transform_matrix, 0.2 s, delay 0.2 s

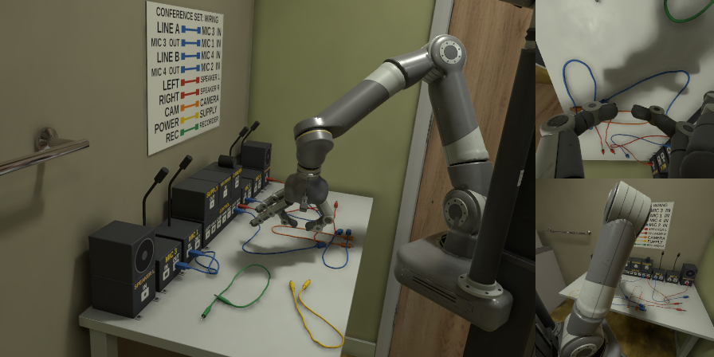R 379 281 86, 22 -18 -96, 74 67 5, 20, tips 0 -23 158, 30 124 157, 0 20 160, -30 124 157. Camera -430 1059 574, 74 -60 -30, -61 -79 7
matrix: -0.633 0.742 0.220 0.379 0.722 0.669 -0.177 0.281 -0.278 0.047 -0.959 0.086; gripper: 0.020; thumb: 0.000 -0.023 0.158; index: 0.030 0.124 0.157; middle: 0.000 0.020 0.160; ring: -0.030 0.124 0.157

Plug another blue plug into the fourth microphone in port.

matrix: -0.225 0.969 0.105 0.386 0.920 0.247 -0.304 0.231 -0.321 0.029 -0.947 0.090; index: 0.030 0.125 0.157
